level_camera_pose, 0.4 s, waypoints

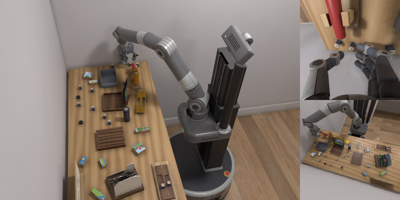R -136 1364 1787, 16 94 30, -98 18 -4, 34, tips 0 -30 176, 30 27 178, 0 27 178, -30 27 178. Base. Camera 1433, 1 71 71, 100 -1 0
R466841697516594530402518496034t500500500i500500500m500500500r500500500 B500500500

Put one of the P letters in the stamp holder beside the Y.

R466841697516594530402518496035
